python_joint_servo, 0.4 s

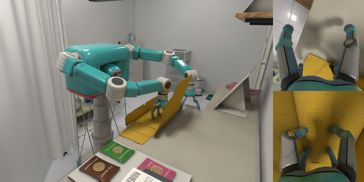R joints 75 10 -66 66 -110 89 113, 477 20 815, 0 0 -100, -71 71 0, 75, tips 0 -45 123, 44 0 123, 0 44 123, -44 0 123. L joints 76 47 -81 72 -94 77 25, 562 277 825, 2 6 -100, 96 -27 1, 126, tips 0 81 118, 81 0 119, 0 -81 118, -81 0 119. Torso joints 408. Base. Camera 857 -856 1327, -51 79 -34, 84 55 2
right.servo_j([1.304, 0.174, -1.158, 1.156, -1.925, 1.559, 1.965])
right.gripper.move(0.075)
right.move_thumb(0.000, -0.045, 0.123)
right.move_index(0.044, 0.000, 0.123)
right.move_middle(0.000, 0.044, 0.123)
right.move_ring(-0.044, 0.000, 0.123)
left.servo_j([1.334, 0.822, -1.406, 1.257, -1.639, 1.349, 0.436])
left.gripper.move(0.126)
left.move_thumb(0.000, 0.081, 0.118)
left.move_index(0.081, 0.000, 0.119)
left.move_middle(0.000, -0.081, 0.118)
left.move_ring(-0.081, 0.000, 0.119)
torso.move(0.408)
base.move(0.000, 0.000, 0.000)

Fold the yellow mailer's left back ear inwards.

right.servo_j([1.290, 0.172, -1.168, 1.148, -1.935, 1.542, 1.960])
right.move_index(0.037, 0.000, 0.124)
right.move_ring(-0.043, 0.000, 0.124)
left.servo_j([1.305, 0.943, -1.385, 1.590, -1.642, 1.350, 0.835])
left.move_thumb(0.000, 0.082, 0.118)
